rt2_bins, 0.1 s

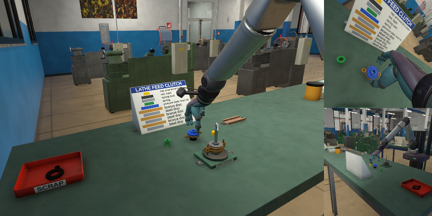R 639 -115 62, 1 0 -100, 95 -30 1, 61, tips 15 9 124, 23 85 126, 6 85 125, -10 40 66, -21 39 59. Base. Camera 73 385 395, 80 -50 -32, -54 -84 -3

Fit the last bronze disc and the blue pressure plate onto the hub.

0 128 128 126 128 128 128 91 128 128 128 128 128 128 128 128 128 128 128 128 128 128 128 128 128 128
